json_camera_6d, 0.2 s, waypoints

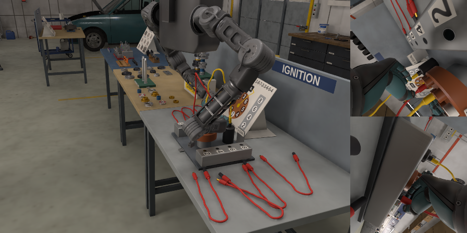R 97 9 1521, -83 32 -46, 56 34 -76, 15, tips 15 31 125, 21 62 126, 4 61 125, -12 63 121. L 183 23 1346, 5 -28 96, -99 -15 1, 28, tips 15 -25 125, 21 -68 126, 4 -68 126, -12 -68 122. Base. Camera 1500, 2 -92 -39
{"right": {"position": [0.097, 0.009, 1.521], "rotation": [0.088, 0.886, 0.455, 0.556, 0.336, -0.760], "gripper": 0.015, "thumb": [0.015, 0.031, 0.125], "index": [0.021, 0.062, 0.126], "middle": [0.004, 0.061, 0.125], "ring": [-0.012, 0.063, 0.121]}, "left": {"position": [0.183, 0.023, 1.346], "rotation": [-0.138, 0.948, 0.287, -0.989, -0.146, 0.006], "gripper": 0.028, "thumb": [0.015, -0.025, 0.125], "index": [0.021, -0.068, 0.126], "middle": [0.004, -0.068, 0.126], "ring": [-0.012, -0.068, 0.122]}, "base": [0.000, 0.000, 0.000]}

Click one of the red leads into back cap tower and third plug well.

{"right": {"position": [0.098, 0.009, 1.521], "rotation": [0.085, 0.883, 0.462, 0.560, 0.342, -0.755], "gripper": 0.000, "thumb": [0.015, 0.032, 0.124], "index": [0.021, 0.061, 0.126], "middle": [0.004, 0.060, 0.125], "ring": [-0.012, 0.056, 0.121]}, "left": {"position": [0.183, 0.023, 1.347], "rotation": [-0.138, 0.948, 0.287, -0.989, -0.146, 0.006], "gripper": 0.028, "thumb": [0.014, -0.024, 0.125], "index": [0.021, -0.068, 0.126], "middle": [0.004, -0.069, 0.126], "ring": [-0.013, -0.069, 0.122]}, "base": [0.000, 0.000, 0.000]}
